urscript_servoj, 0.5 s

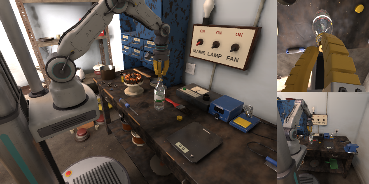R joints 5 43 83 54 -16, 548 -44 230, 0 0 -100, 19 -98 0, 16. Torso joints 501. Camera 16 -655 566, 46 74 -48, 84 -54 -4
servoj([0.0913, 0.7490, 1.4497, 0.9418, -0.2836])
rq_move(215)
set_torso([0.501])

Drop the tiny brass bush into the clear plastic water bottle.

servoj([0.0910, 0.7584, 1.4597, 0.9225, -0.2833])
rq_move(227)
